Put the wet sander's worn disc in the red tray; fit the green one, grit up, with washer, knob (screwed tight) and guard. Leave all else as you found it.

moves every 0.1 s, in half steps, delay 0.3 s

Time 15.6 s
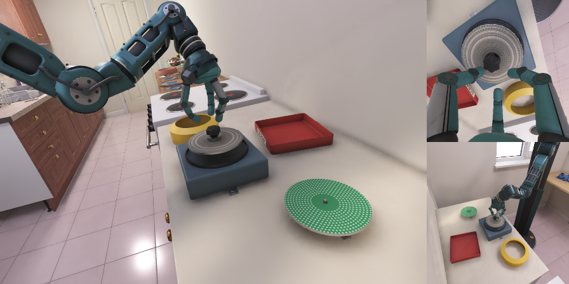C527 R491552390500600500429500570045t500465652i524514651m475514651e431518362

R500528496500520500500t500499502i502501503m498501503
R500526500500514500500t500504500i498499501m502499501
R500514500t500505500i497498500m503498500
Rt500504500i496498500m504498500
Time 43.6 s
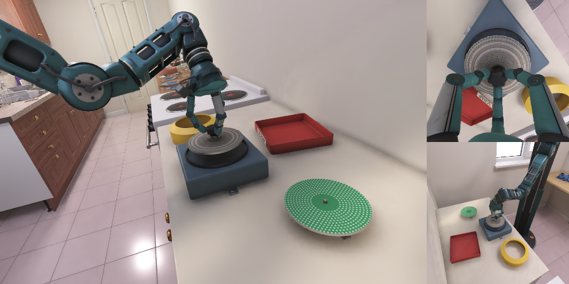C527 R492558385500600500452500588032t500474652i521512653m480512653e433517362

R500498500500390498500
R500498498502388498500t500512496i483491492m516491492
R500498500502388500500t500513494i481490490m518490490
R500498500500396500500t500511496i485492493m515492493
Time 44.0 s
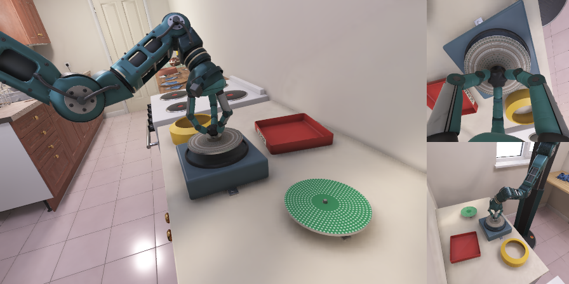C527 R492558385499600500417500556030t500476652i520512652m481511652e429522358

R500498500500436498500t500503499i495497498m505497498
R500498500502480500500t500499500i501500500m499500500
R502498500500512500500t500498500i501501500m499501500
R502500500500536500500t500498500i501501500m499501500
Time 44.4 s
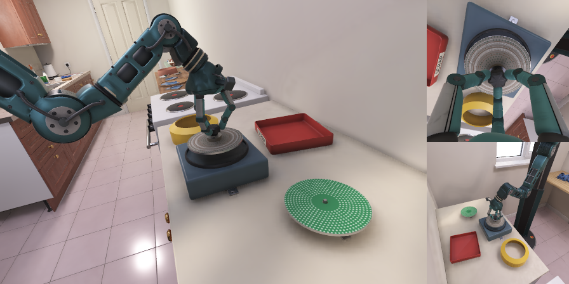C527 R492558385500600499402500479029t500476652i520511652m481511652e424528350

R500500500500568502500t500497500i502501500m498501500
R498502500500596502500t500497500i503501499m497501499
R500500500498608500500t500499500
R500500502498610500500t500502500i496498500m503498500
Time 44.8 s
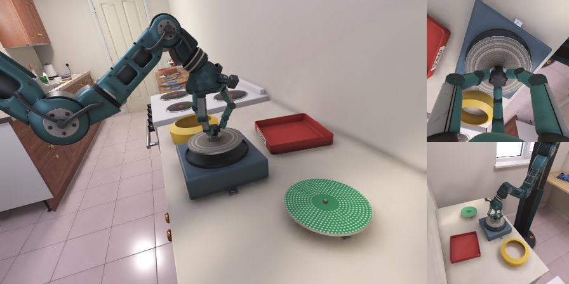C527 R492558385501600500402501481034t500474652i522513653m478512653e424528350

R500500502500612500500t500504500i496498500m503498500
R500500500500604500500t500504500
R502498500498566500500t500504500i496497500m504498500
R500498500498524500500t500502499i496498499m503498499
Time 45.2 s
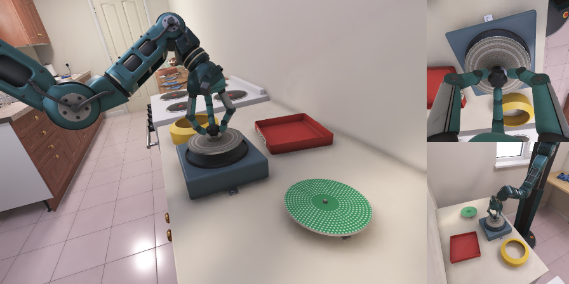C527 R492558385500600500416500554038t500472652i524514652m477513652e428523357

Rt500508497i488493494m511494495
R500500500t500514494i481489489m518490490
Rt500516493i479488488m520488489
Rt500515493i480489489
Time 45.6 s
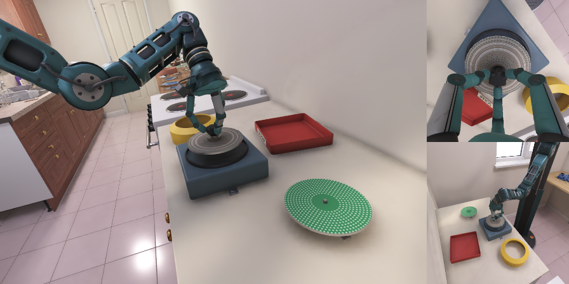C527 R492558385500600500453500588033t500475653i521512653m479512653e434517362

R500498500500498500500
R500498500500484500500
R500498500502464500500
R500498500502432500500
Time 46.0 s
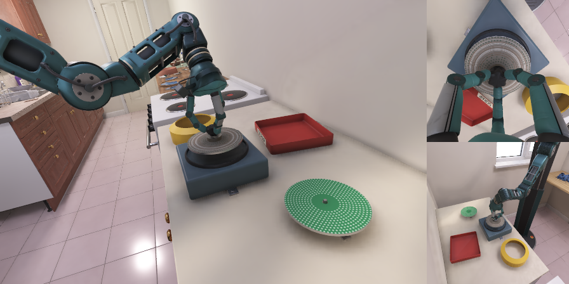C527 R492558385500600500453500588029t500476652i520511652m480511652e434517362

R500498500500404500500
R500498500500390498500
R500498500500388498500
R500498500500390500500
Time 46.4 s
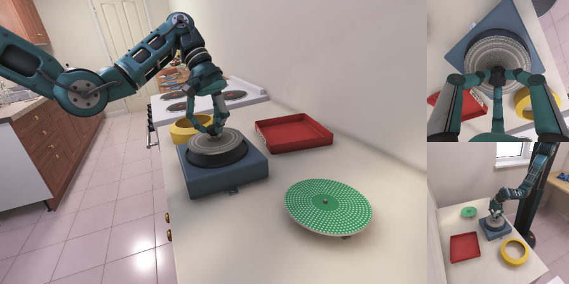C527 R492558385499600500430499572029t500476652i520511652m480511652e431520359

R500498500500396500500t500511496i485491493m514492493
R500498500502436500500t500504499i495497498m505497498
Rt500499500i501500500m499500500
R500500500500512500500t500499500
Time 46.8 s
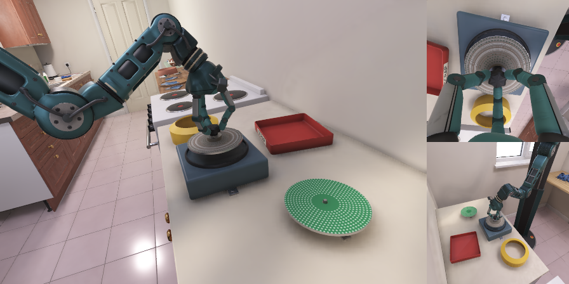C527 R492558385500600499400500498029t500476652i520511652m480511652e425527351

R500500502500534500500t500498500i501501500m499501500
R500500500500568500500t500498500i501501500m499501500
R500500500500596500500t500497499i502501499m498501499
R500500502498608500500m498501499
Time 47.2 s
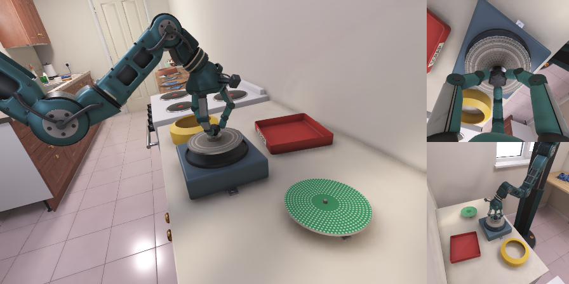C527 R492558385500600500404500473033t500475652i522512653m479512652e424528349

R500500502498610500500t500502500i497498500m502499500
R500500502500612500500t500503501i497498501
R500500500500604500500
R502500500498566500500t500499500i496498500m503498500
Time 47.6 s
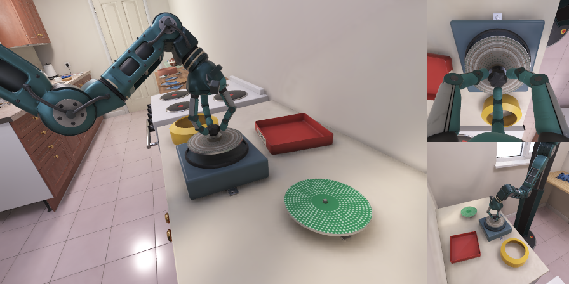C527 R492558385500600500407500536038t500472651i523513652m477513652e427525355

R500500500500522500500t500503499i496497498m503498499
R500498500500488500500t500509497i488493495m510494496
R500500500500464500500i488493494m511494495
R500500500500430500500t500509497i486492493m513492494
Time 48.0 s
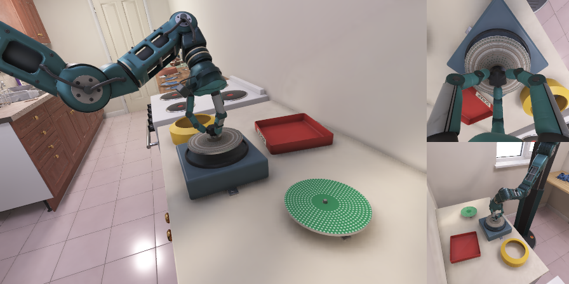C527 R492558385500600500451500587034t500474652i521512653m479512652e433517362

R500498500502402500500t500510496i485491492m514492493
R500498500500392500500
R500500500500390500500t500512495i483490491m516491492
R500500500500388500500t500513494i481489489m518490490
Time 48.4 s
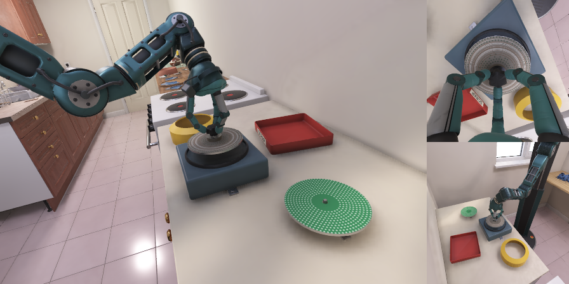C527 R492558385500600500430500571030t500476652i520511652m480512652e430520359

R500498500502396498500t500514494i480489489m519489490
R500496500502436498500i480489489
R500494500500476500500i480489489
Ri480489489
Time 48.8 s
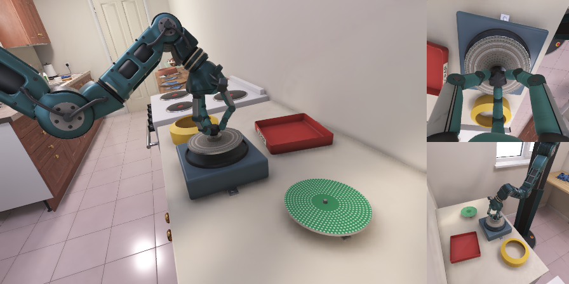C527 R492558385499600499400499497030t500476652i520511652m480511652e425527351

hold
hold
hold
hold
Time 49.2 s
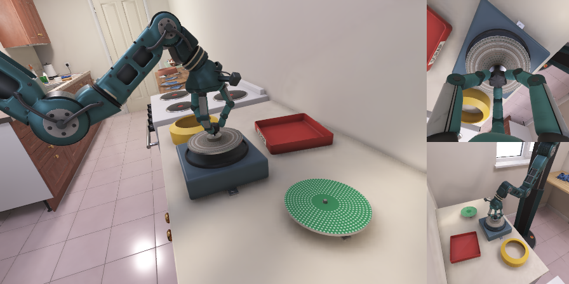C527 R492557385500600500405500468029t500476652i519511652m480511652e425528349

hold
R500502500
hold
hold
hold
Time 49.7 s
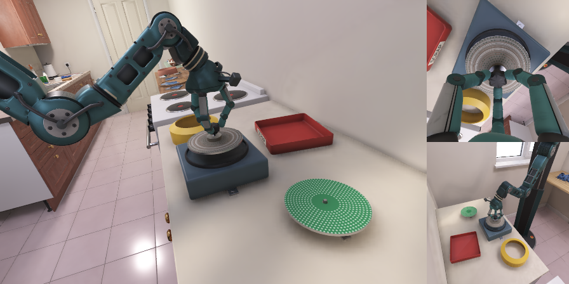C527 R492557385500600500405500469029t500476652i519511652m480511652e425528349

R500490500500502500500
R498480498500508500500
R497476486500520500500
R494480468500530500500
R491488445500536500500t500514494i480490489m519490490
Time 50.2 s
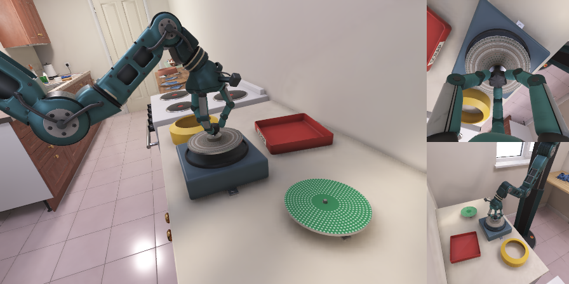C527 R492556385500600500405500470029t500476652i519511652m480511652e425528349

R486496429500538500500i480490490m519490490
R484504415500538500500i480490490m519490490
R483510405500538500500i480490490m520490490
R483518403500538500500i480490490m520490490
